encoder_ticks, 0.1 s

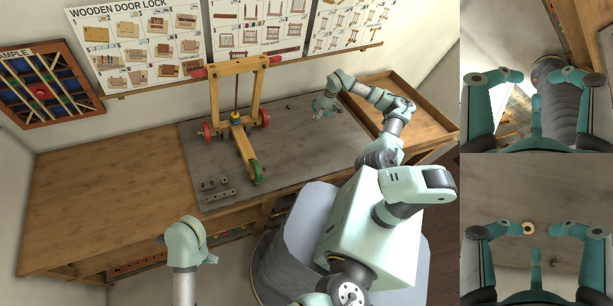R joints 115 102 -109 103 -134 116 111, 286 -610 881, 2 -3 -100, 86 52 0, 46, tips 0 -31 133, 26 15 132, -27 15 132. L joints 92 58 -72 114 -133 138 -40, 425 308 988, 0 1 -100, 71 -71 -1, 44, tips 0 30 133, 26 -15 133, -26 -15 133. Torso joints 296. Base. Camera 272 380 1780, 27 -49 -83, -86 -51 2
3358,3210,803,3219,518,3371,3316,46,0,-31,133,26,15,132,-27,15,132,3097,2713,1227,3346,532,3615,1591,44,0,30,133,26,-15,133,-26,-15,133,296,0,0,2048

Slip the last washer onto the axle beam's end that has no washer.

3362,3186,769,3124,549,3332,3384,46,0,-32,134,27,15,133,-26,15,133,3097,2713,1226,3347,532,3615,1591,44,0,31,133,27,-16,133,-27,-16,133,296,0,0,2048
